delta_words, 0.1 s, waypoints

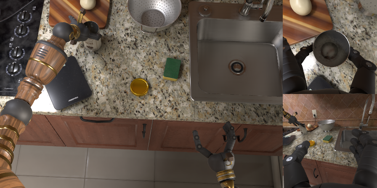R 280 1180 362, -22 0 98, 98 0 22, 100, tips 0 -59 145, 23 58 147, 0 58 147, -23 58 147. L -193 1269 834, 28 79 55, 89 0 -46, 74, tips 0 49 145, 23 -99 132, 0 -42 147, -23 -99 132. Camera 1379, 2 92 39, 100 -2 0

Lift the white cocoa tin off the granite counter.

R near 1 tipaway 0 open 1t500499500i500500500m500500500r500500500 L right 1 close 19t500464493i500508507m500552481r500508507
